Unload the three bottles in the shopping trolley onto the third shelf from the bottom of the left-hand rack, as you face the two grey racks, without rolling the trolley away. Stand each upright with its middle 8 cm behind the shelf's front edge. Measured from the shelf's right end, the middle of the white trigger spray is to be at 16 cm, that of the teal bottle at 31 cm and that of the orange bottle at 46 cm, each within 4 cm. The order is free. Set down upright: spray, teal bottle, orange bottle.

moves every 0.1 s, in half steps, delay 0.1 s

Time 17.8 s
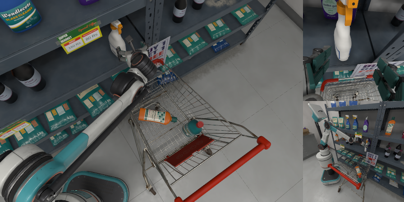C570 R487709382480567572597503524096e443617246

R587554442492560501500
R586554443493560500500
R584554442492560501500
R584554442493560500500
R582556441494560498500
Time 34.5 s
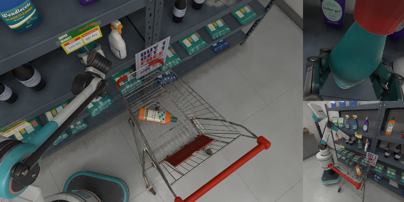C570 R433720388463567564587500550079e429616251

hold
hold
hold
hold
hold
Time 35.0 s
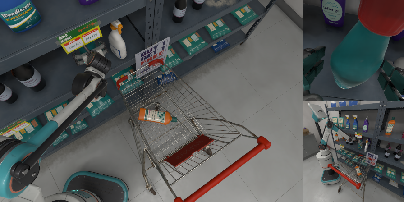C570 R433721388463567564587500550114e429616252

hold
R512494479
R527490460
R539488439499502502500
R550492425496504502500
R566510419490516507500
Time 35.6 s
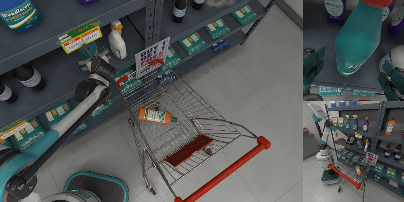C570 R442719376463567564587502549114e431612244

R582530424481530513500
R590546437473538517500
R589558449469544522500
R587564459469548522500
R584566467468550521500
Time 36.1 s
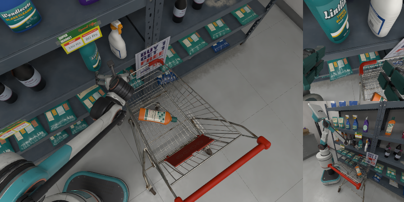C570 R465733359473576559596526511114e438614243

R581568470466550520500
R581568470469550519500
R580568469469550519500
R577568472469550519500
R576568474470550518500
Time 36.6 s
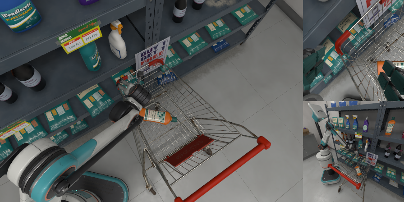C570 R486751352481587546584539462114e447621250

R576568471470550518500
R574568470471550516500
R574568470471550516500
R573568471471552516500
R572570473469552515500
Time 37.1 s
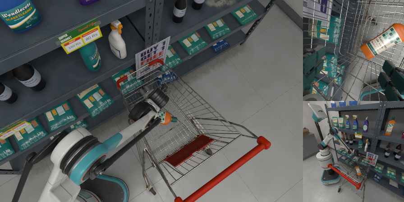C570 R509773344484595528541532415114e465637260

R566572474472550514500
R560574475473546513500
R551574478477542511500
R540570482481536509500
R525562486484526505500
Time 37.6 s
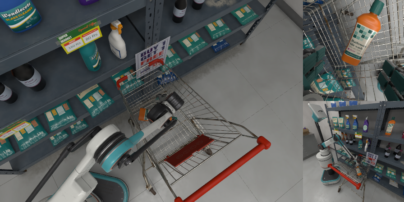C570 R525794338480597512497512401114e478658267

R514554491488518503500
R506540495493512503500
R502526497497506500500
R498512499
R497500500500500500500
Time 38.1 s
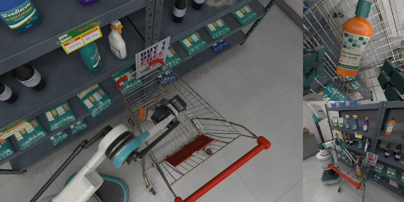C570 R527805336479597508487505401114e481668270

hold
hold
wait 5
R494510501
R490526503
R488544506501500498500
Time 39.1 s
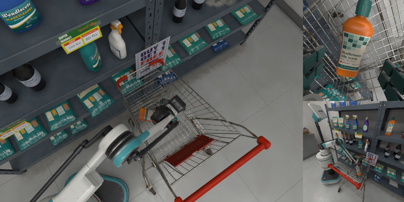C570 R527807337478597508487505401114e482669270

R486556505
R485560504
R485558504
R486548505
R489538505
